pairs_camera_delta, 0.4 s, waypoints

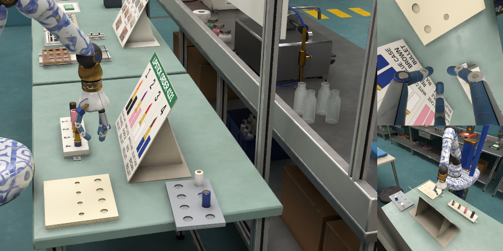R -279 27 1737, 2 91 42, -70 -29 65, 33, tips 0 -24 146, 21 12 147, -22 12 147. Base. Camera 883, 0 -90 -43

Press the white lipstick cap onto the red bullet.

position x=+82 y=+59 z=-112 rotation rx=+0.0 ry=+0.8 rz=+0.8 grip=+1 thumb thumb_x=+0 thumb_y=+0 thumb_z=+0 index index_x=+0 index_y=+0 index_z=+0 middle middle_x=+0 middle_y=+0 middle_z=+0 | base forward=+0 left=+0 turn_left=+0.0
